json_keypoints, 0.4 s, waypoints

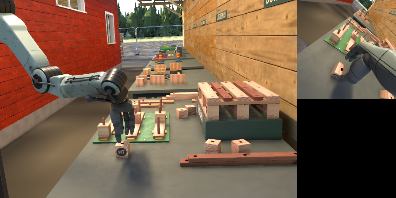R 569 -256 89, -1 1 -100, 20 98 1, 67, tips 19 13 148, 27 99 150, 5 99 150, -16 99 146. Base. Camera 595 -1287 459, 8 97 -22, 99 -10 -5
{"arm": {"points": [570.2, -256.6, 208.6, 560.6, -298.3, 88.3, 578.4, -213.0, 88.9], "thumb": [19.0, 12.9, 148.4], "index": [27.0, 98.9, 149.8], "middle": [5.2, 99.5, 150.0], "ring": [-16.1, 99.4, 145.9]}, "base": [0.0, 0.0, 0.000]}

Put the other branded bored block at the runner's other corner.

{"arm": {"points": [573.4, -258.9, 179.4, 564.8, -302.1, 59.4, 580.8, -215.7, 59.3], "thumb": [19.0, 12.8, 148.4], "index": [27.0, 99.8, 150.3], "middle": [5.3, 99.2, 150.3], "ring": [-16.1, 99.6, 145.9]}, "base": [0.1, 0.0, 0.000]}
